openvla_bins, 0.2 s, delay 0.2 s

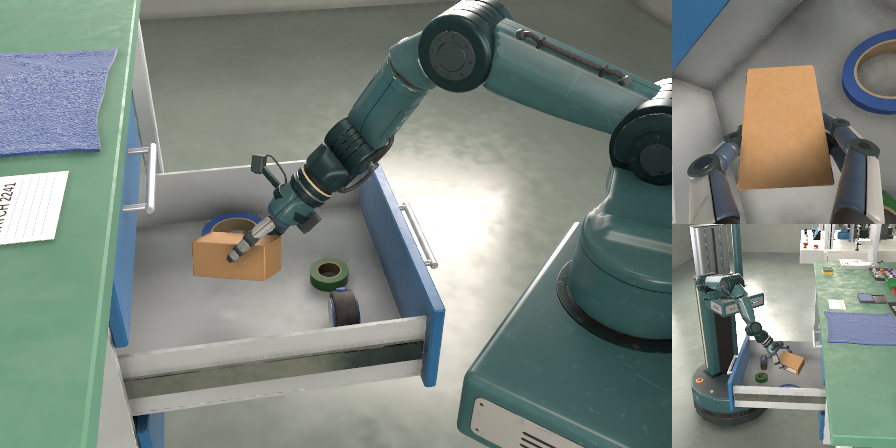R -132 36 1056, -70 64 33, 27 -19 94, 65, tips 0 -41 122, 10 39 123, -10 39 123. Camera 751, 0 -81 -59

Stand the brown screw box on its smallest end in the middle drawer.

128 128 128 74 176 152 122 128 128 128 128 128 128 128 128 128
